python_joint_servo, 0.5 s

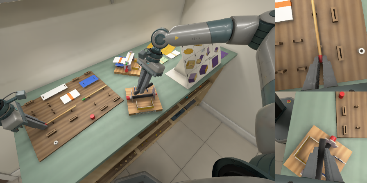R joints 99 43 -106 110 -70 64 127, 533 -134 106, -14 34 -93, 92 39 0, 17. L joints 91 72 -106 124 -97 65 -8, 489 352 30, 11 -18 -98, -86 -50 0, 9. Torso joints 655. Base. Camera 131 -18 577, 63 -16 -76, -24 -97 0
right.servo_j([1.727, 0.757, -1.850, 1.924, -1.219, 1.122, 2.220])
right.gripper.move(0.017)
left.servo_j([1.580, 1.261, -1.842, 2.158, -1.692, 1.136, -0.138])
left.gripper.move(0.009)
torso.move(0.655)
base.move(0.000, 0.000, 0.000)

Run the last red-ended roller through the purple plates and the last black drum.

right.servo_j([1.734, 0.756, -1.853, 1.923, -1.213, 1.123, 2.218])
right.gripper.move(0.009)
left.servo_j([1.655, 1.075, -1.795, 2.157, -1.593, 1.209, -0.149])
left.gripper.move(0.000)
torso.move(0.653)
